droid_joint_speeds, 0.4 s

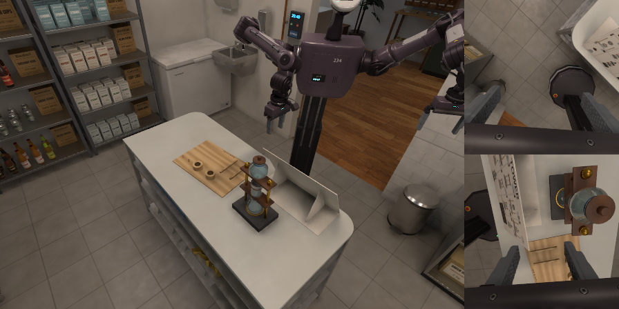R joints 132 35 -126 99 -76 31 94, 502 -203 456, 0 -1 -100, 80 -60 1, 60. L joints -23 139 23 90 -79 44 115, 482 395 534, 0 0 -100, 0 -100 0, 110. Torso joints 918. Base. Camera 1441 -170 1087, -74 -18 -65, -23 97 0

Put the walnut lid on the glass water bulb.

done
